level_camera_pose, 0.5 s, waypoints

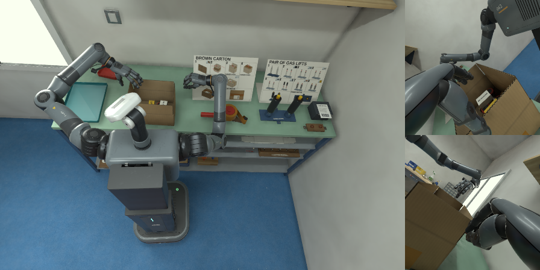R -19 1022 925, -64 76 9, -76 -65 10, 0, tips 17 41 123, 24 52 124, 6 50 124, -13 51 121. L -337 976 875, 31 94 -12, -90 33 29, 96, tips 17 13 122, 29 -106 124, 6 -107 125, -18 -107 121. Base. Camera 2044, 7 86 50, 100 -8 0
R495756481436576509424435510000t500500500i500500500m500500500r500500500 L416744469531594488410533529096t500500500i500500500m500500500r500500500 B500500500

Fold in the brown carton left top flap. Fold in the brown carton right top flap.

R495755480436576509424435510000t500502500i500497499m500499500 L416743467531594489410533530096r500500499 B453500500
